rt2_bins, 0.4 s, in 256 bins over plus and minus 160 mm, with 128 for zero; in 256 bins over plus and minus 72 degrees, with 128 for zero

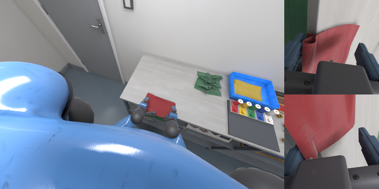R 378 -102 845, 72 0 -70, 70 0 72, 94. L 377 105 846, 72 0 -69, 69 0 72, 94. Base. Camera 90 23 1564, 44 17 -88, 36 -93 0

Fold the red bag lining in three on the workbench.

0 127 128 147 128 128 128 1 127 128 147 128 128 128 1 128 128 128
